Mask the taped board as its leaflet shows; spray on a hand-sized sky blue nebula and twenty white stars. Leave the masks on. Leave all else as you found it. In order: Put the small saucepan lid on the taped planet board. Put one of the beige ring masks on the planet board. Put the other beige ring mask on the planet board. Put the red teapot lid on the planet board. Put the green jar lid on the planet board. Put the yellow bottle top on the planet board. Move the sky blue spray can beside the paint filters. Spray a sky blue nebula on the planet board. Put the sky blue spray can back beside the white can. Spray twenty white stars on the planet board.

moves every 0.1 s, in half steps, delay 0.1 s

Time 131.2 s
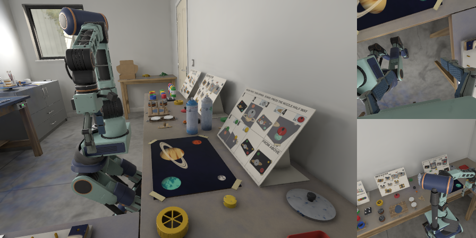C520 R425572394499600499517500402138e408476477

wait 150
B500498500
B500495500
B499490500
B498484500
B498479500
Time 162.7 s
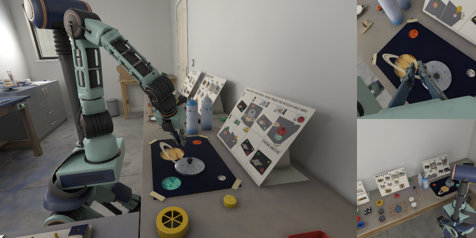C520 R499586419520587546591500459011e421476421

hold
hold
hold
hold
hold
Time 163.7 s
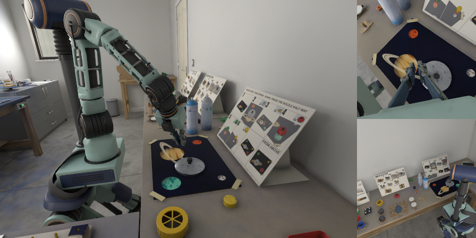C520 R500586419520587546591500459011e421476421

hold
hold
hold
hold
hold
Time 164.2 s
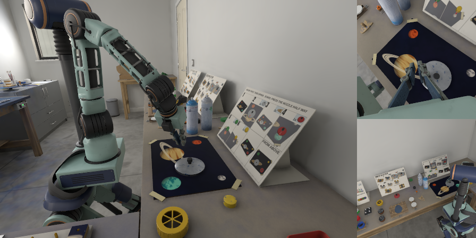C520 R500586419520587546591500459011e421476421

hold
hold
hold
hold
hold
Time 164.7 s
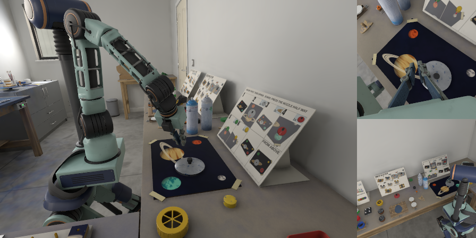C520 R500586419520587546591500459011e421476421

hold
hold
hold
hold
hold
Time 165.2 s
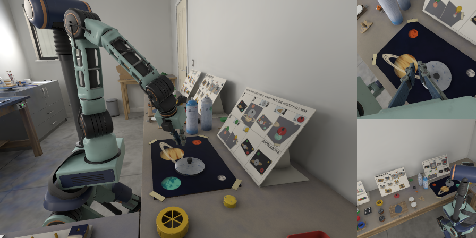C520 R500586419520587546591500459011e421476421

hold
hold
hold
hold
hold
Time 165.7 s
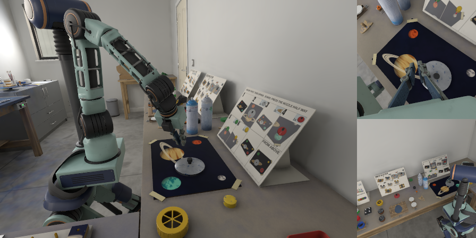C520 R500586419520587546591500459011e421476421

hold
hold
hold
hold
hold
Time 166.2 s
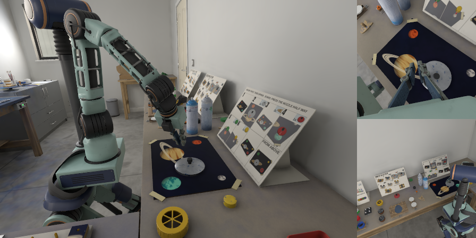C520 R500586419520587546591500459011e421476421

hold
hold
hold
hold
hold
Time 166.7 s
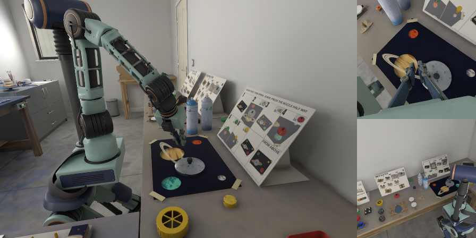C520 R500586419520587546591500459011e421476421

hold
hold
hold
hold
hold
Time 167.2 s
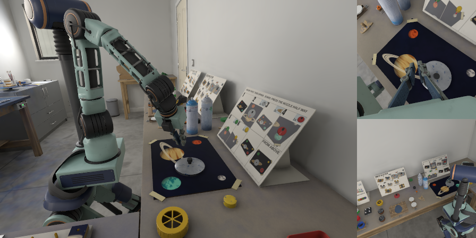C520 R500586419520587546591500459011e421476421

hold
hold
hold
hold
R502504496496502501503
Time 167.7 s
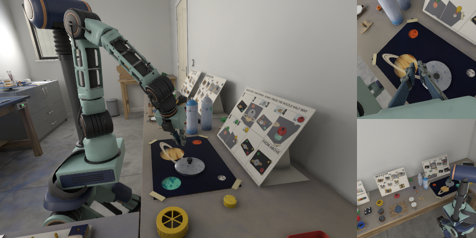C520 R500586419520587546591500459011e421476421

R504506492492502503511
R510498486486504508500
R514488475476508512510
R518484470472510515500
R520484469472512515513
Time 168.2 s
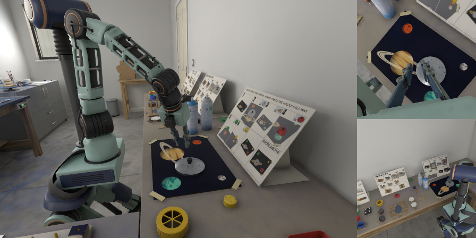C520 R502586416517592535590500456028e421476422

R520486466473512517500
R519490467471510518513
R519500467473510517500
R518510473476510515504
R512518482483506510500
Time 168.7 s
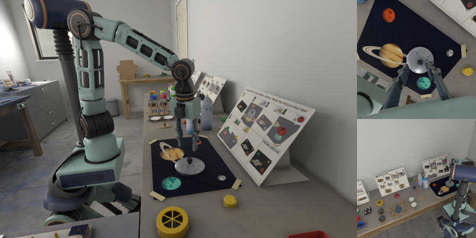C520 R507583406503600506584501446051e426476418

R504520492491502504500
R500512497
hold
R500500500
hold
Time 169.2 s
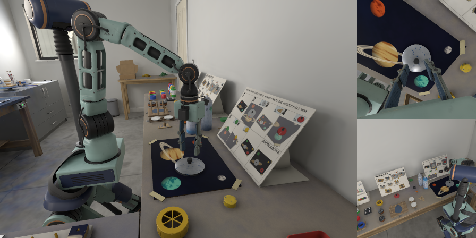C520 R509586404500600500583500444051e430478415

hold
hold
hold
hold
hold
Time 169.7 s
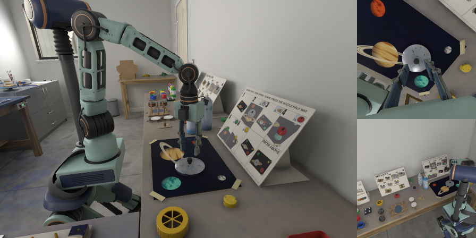C520 R509586404500600500583500444051e430477415

hold
hold
hold
hold
hold
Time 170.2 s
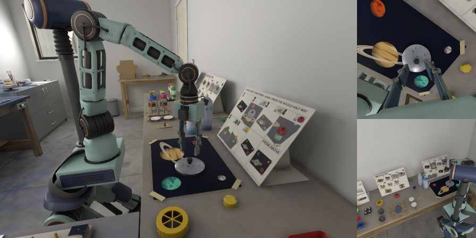C520 R509586405500600500583500444051e430477415

hold
hold
hold
hold
R500510500
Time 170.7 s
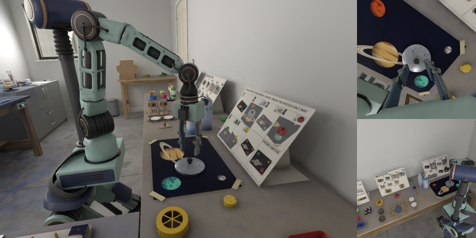C520 R509586405500600500583500444051e430477415

R500524500
R500542500
R497552500
R498546501
R498530501
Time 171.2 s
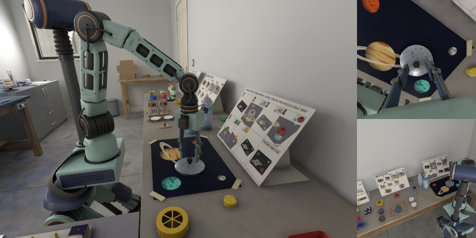C520 R508595404500600500583500444051e434479412

R500514500
hold
hold
R500500500500502500460
hold
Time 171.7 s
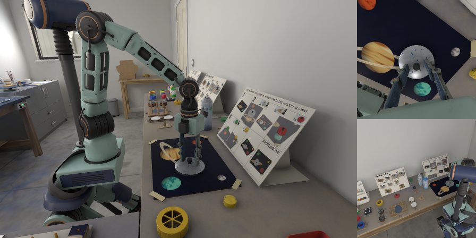C520 R508598405500600500583500444051e436479410

hold
hold
hold
hold
hold
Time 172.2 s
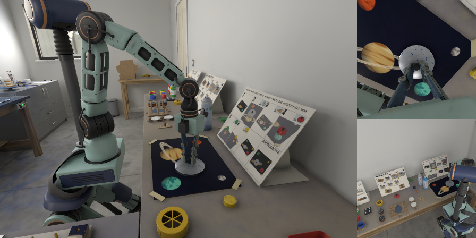C520 R508598405500600500583500444020e436479410

hold
hold
hold
hold
hold
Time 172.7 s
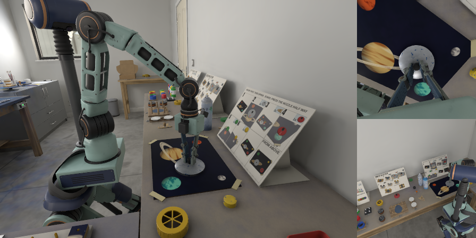C520 R508598405500600500583500444020e436479410

hold
hold
hold
R500498500
R500486500
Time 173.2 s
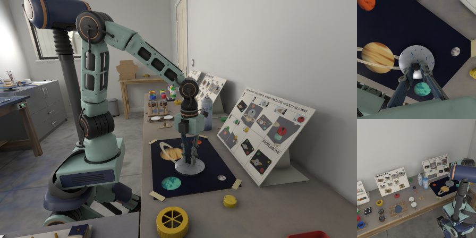C520 R508598405500600500583500444020e436479410

R498470501
R494448509
R485432523
R464446550
R449472573
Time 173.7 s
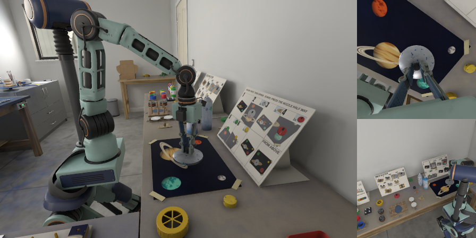C520 R506586408501600500583499444020e429477416

R441494586
R439506587
R449528573
R460544555
R479546529
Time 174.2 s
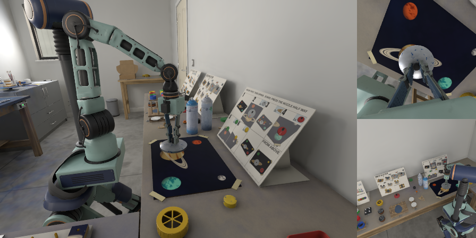C520 R491588429501600499583499444020e414476430

R493532510
R500516503
R500504500
hold
R500500500
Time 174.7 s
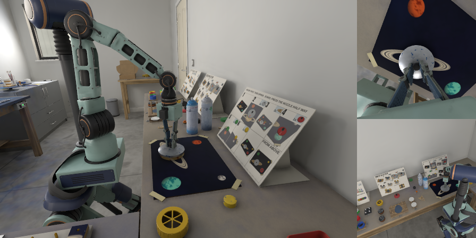C520 R489594432500600500583500444020e416476429

hold
hold
hold
hold
hold
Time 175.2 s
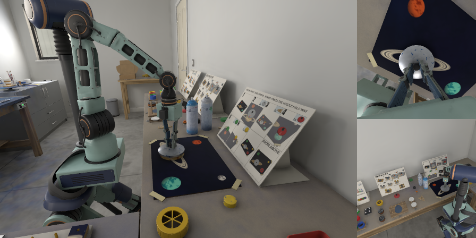C520 R489594432500600500583500444020e416476429

hold
hold
hold
hold
hold
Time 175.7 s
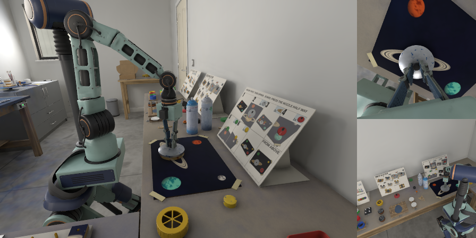C520 R489594432500600500583500444020e416476429

hold
hold
hold
hold
hold
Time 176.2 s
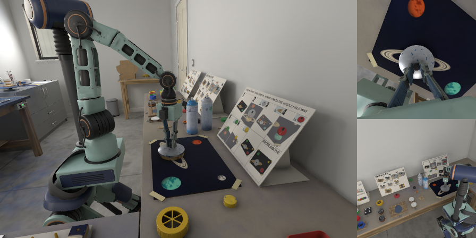C520 R489594432500600500583500444020e416476429

R501508502
R501518502
R501520502
R501518502500500500519
hold
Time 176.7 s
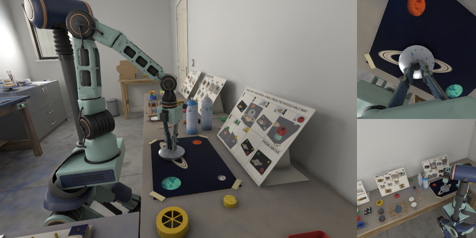C520 R490598432500600500583500444020e418476427

R500504500
hold
hold
hold
hold
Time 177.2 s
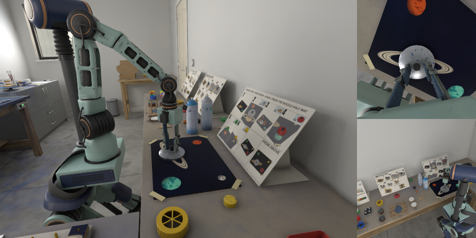C520 R490599432500600500583500444039e420476426

hold
hold
hold
hold
hold
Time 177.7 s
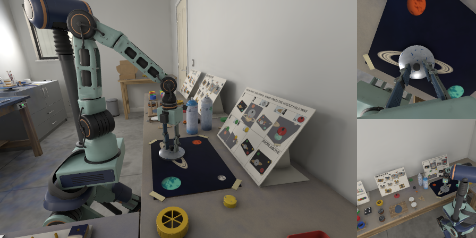C520 R490599432500600500583500444039e420476426

hold
hold
hold
hold
hold
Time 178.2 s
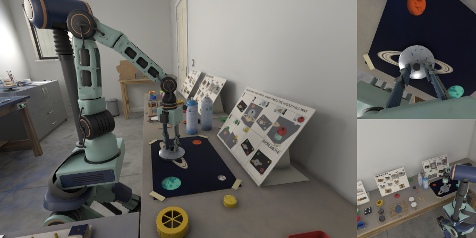C520 R490599432500600500583500444039e420476426

hold
hold
hold
hold
hold
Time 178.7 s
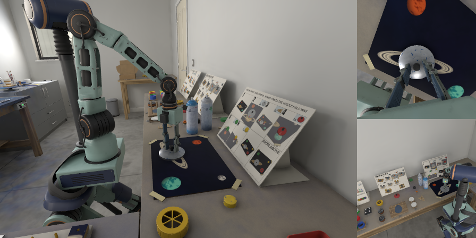C520 R490599432500600500583500444039e420476426

hold
hold
hold
hold
hold
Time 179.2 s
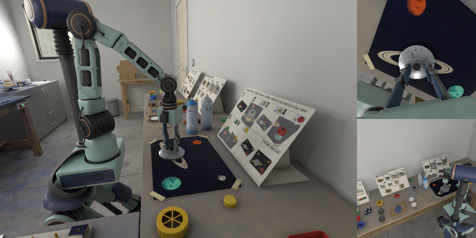C520 R490599432500600500583500444039e420476426

hold
hold
hold
hold
hold
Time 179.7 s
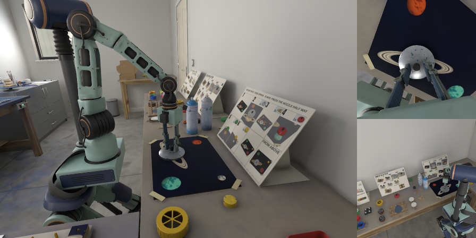C520 R490599432500600500583500444039e420476426

hold
hold
hold
hold
hold
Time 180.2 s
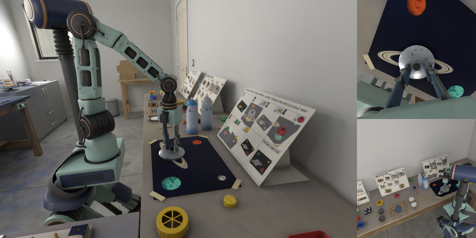C520 R490599432500600500583500444039e420476426

hold
R500488500
R501476502500500500503
R505460514500500500503
R507452524
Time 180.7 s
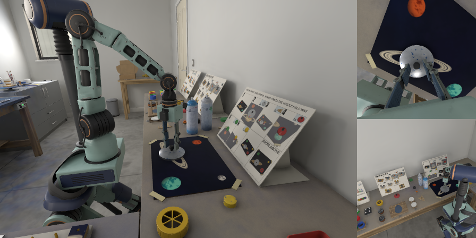C520 R490595433500600500583500444042e418476428

R505468518
R502490506
hold
Re502500489
hold
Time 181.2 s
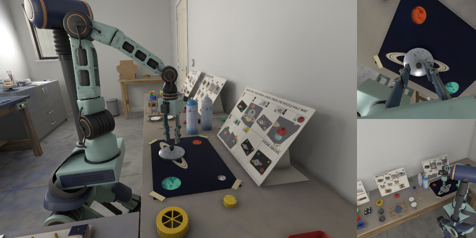C520 R491590436500600500583500444042e415476430

Re502500489
hold
R493492525
R485480562
R485480565e487500499
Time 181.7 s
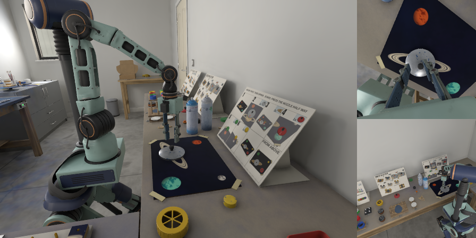C520 R490588439500600500583500444042e414476428

R492492530e497498492
R499500506e504500492
R500500503e503500493
R493490532
R484480568500500500503
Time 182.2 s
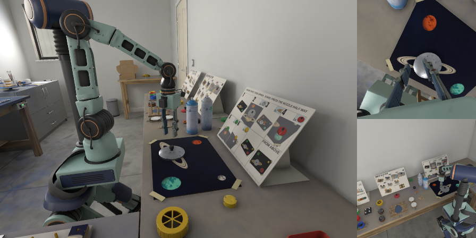C520 R488586447500600500583500444042e413476427

R479474581
R480476575
R485482555
R491490536
R497496517
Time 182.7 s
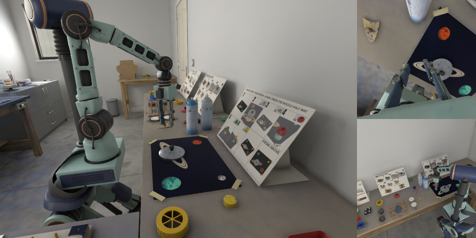C520 R483580465501600500583499444045e411476428

hold
hold
hold
hold
hold
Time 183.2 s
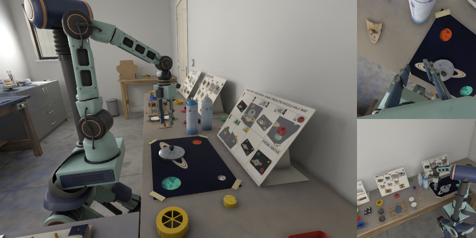C520 R483580466500600500583500444045e412476428

hold
Re507500493
hold
hold
Re506500491
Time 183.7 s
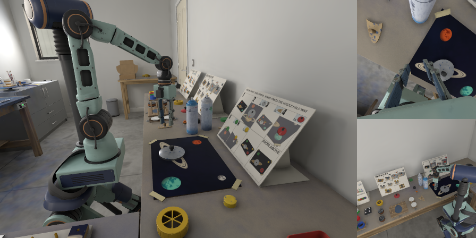C520 R483580466500600500583500444045e413476427

hold
hold
hold
hold
B500502500
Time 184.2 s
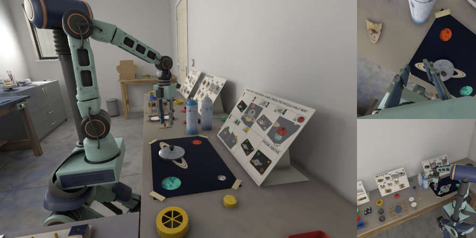C520 R483580466500600500583500444045e413476426

B500507500
B500514500
B500520500
B500525500
B500529500
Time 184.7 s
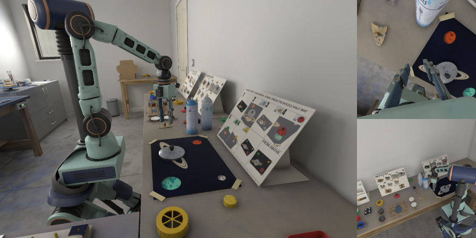C520 R482580473500600500583500444045e412476431

B500532500
B500535499
B500535499
B500534500
B500531500
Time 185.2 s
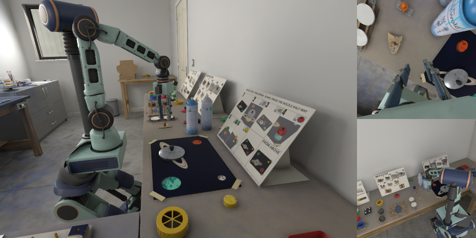C520 R479580491500600500583500444045e409476448

B500528500
B500524500
B500519500
B500513500
B500506500
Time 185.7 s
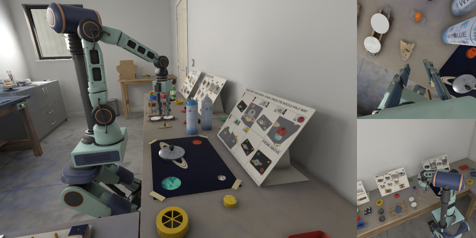C520 R477580504500600500583500444045e407476462

hold
hold
hold
hold
hold
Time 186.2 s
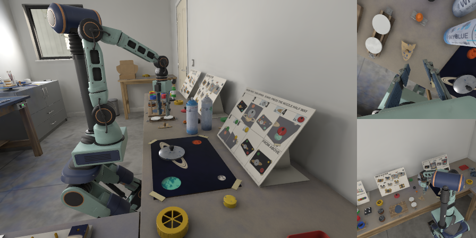C520 R477580505500600500583500444045e407476464

hold
hold
R498506504
R496512512
R493512532
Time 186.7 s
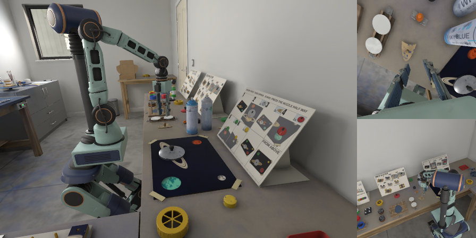C520 R477581505500600500583500444045e407476464

R491510550
R491522553
R491532543
R493532525
R497524510
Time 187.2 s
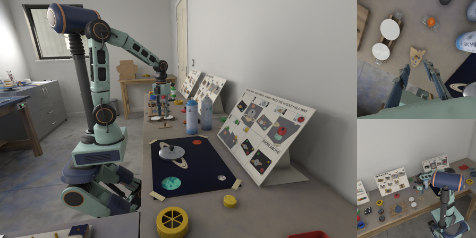C520 R474587517500600500583500444045e413476467

R500512503500498500500
R500504500
hold
hold
hold
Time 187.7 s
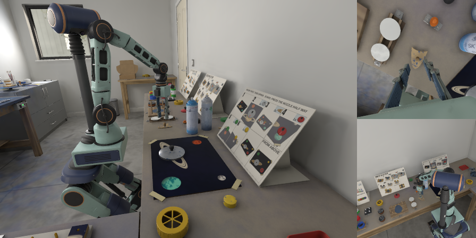C520 R474589517500600500583500444045e416476468

hold
hold
hold
hold
hold
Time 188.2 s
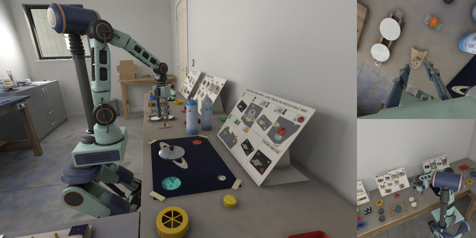C520 R474589517500600500583500444045e416476468

hold
hold
hold
hold
hold
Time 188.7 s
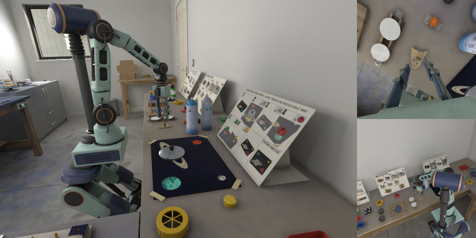C520 R474589517500600500583500444045e416476468

hold
R500510500
R503524500
R504542499
R504554499
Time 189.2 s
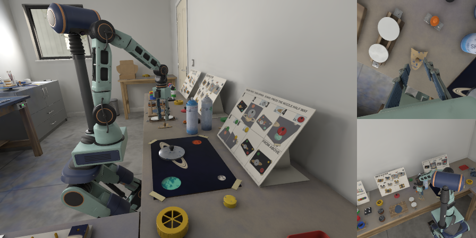C520 R475593517500600500583500444045e417476469

R502546499
R500530500
R500514500
hold
hold
